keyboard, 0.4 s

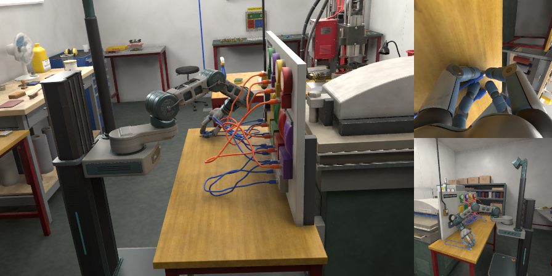R -59 695 1885, -67 72 16, -34 -49 80, 22, tips 0 -21 158, 20 0 158, 0 20 158, -22 0 158. Base. Camera 1522, -3 36 93, 100 7 0

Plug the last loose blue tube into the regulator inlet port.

> f2 x22 thumb 0 25 -23 index -38 0 -37 middle 0 -37 -36 ring 38 0 -39
